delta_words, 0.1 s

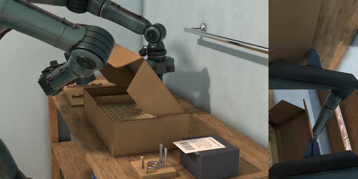R -100 234 1337, 67 -31 68, -32 -94 -11, 2. L 87 390 1427, 7 100 2, 95 -8 31, 0. Base. Camera 493, 0 26 97, 100 0 0

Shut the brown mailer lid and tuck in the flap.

R right 5 down 9 away 1 tipaway 5 tipright 12 close 2 L left 4 down 1 near 2 tipaway 0 B500500500
